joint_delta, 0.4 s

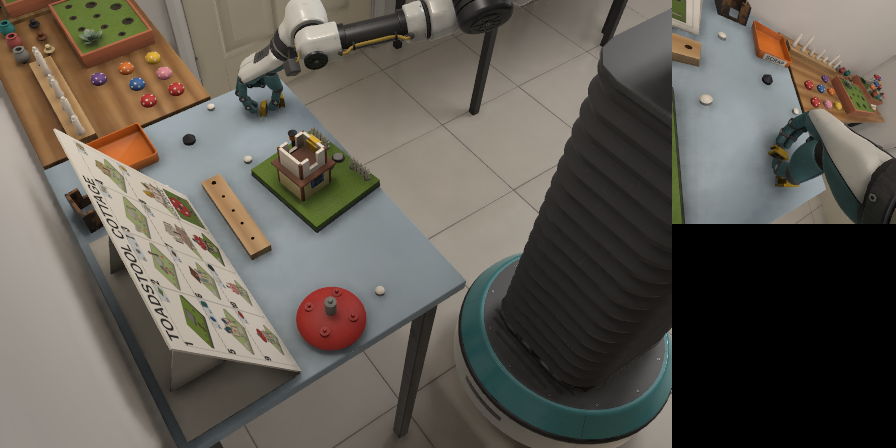R joints 32 33 46 17 -48 18, 525 -594 822, -1 0 -100, 81 -58 -1, 23, tips 15 28 124, 24 66 125, 6 66 125, -10 40 66, -22 39 60. Torso joints 402. Base. Camera 891 305 1684, -31 -51 -80, -85 53 -2

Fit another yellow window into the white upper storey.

R504496485497512498499t500500500m500500500r500500500l501500499 B500500500
